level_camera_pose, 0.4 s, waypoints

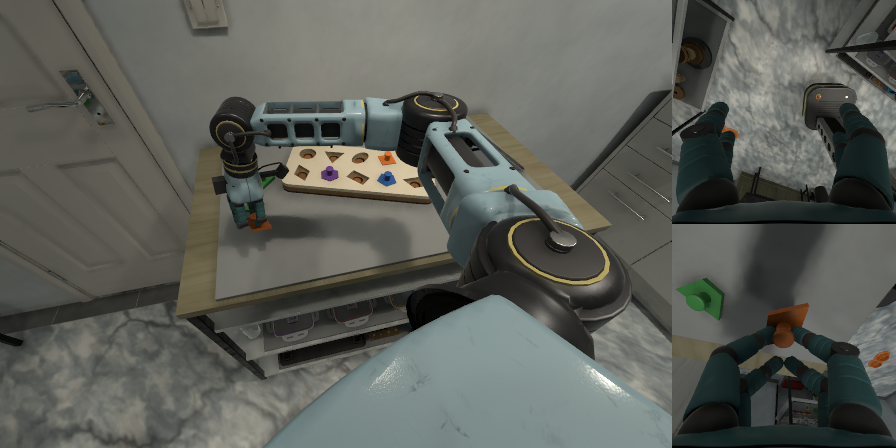R -193 453 377, -15 98 -8, 49 0 -87, 12, tips 19 -14 131, 19 14 131, -19 8 129, -19 -8 129. L -532 299 -124, 0 100 0, 73 0 68, 112, tips 19 66 131, 19 -66 131, -19 -66 131, -19 66 131. Base. Head -43 51. Camera 545, 0 78 63, 100 0 0
R452613344485598492549500413012t500500500i500500500m500500500r500500500 L367575219500600500573500568112t500500500i500500500m500500500r500500500 B500500500 E500500

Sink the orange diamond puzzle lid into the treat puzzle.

R462608376483599501496500400000t500504499i500494498m500499500
